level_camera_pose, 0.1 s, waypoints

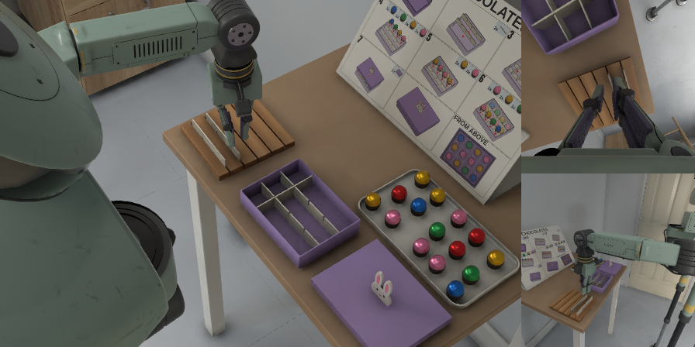R -45 980 925, 0 100 0, -98 0 -21, 14. Base. Camera 1054, 0 76 64, 100 0 0
R489745481500600500402500479014 B500500500

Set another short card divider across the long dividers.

R482746490500600500415501448014 B499500500
